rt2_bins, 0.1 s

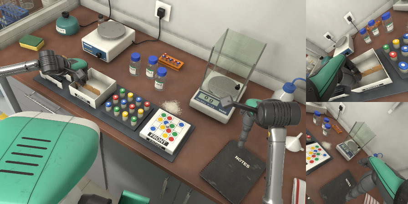R 434 -433 1138, 0 -1 -100, 100 0 0, 96, tips 15 -12 123, 21 106 124, 4 106 125, -13 107 122, -28 104 102. L 562 153 982, 10 -5 -99, -99 11 -10, 0, tips 16 -37 124, 17 -50 125, 6 -44 64, -10 -42 58, -22 -41 52. Base. Camera -67 -270 1724, 64 14 -76, 30 -95 8

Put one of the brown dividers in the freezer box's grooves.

0 128 128 128 128 128 128 0 128 128 128 128 128 128 128 128 128 128 128 128 128 128 128 128 128 128 128 128 128 255 128 128 128 128 128 128 128 128 128 128 128 128 128 128 128 128 128 128
